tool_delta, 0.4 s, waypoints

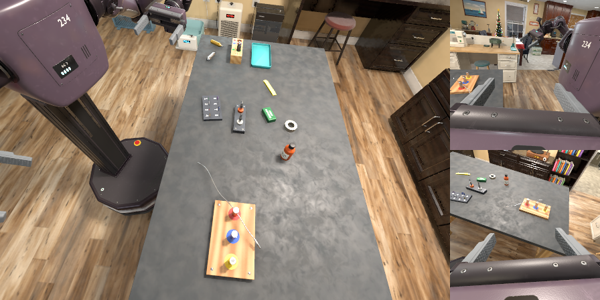R -364 371 131, 83 55 9, 25 -22 -94, 110. L -197 372 635, -32 12 -94, -95 -1 32, 110. Camera 703, 6 86 51, 100 -6 0

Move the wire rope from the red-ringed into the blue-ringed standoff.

R493498505 L490500501
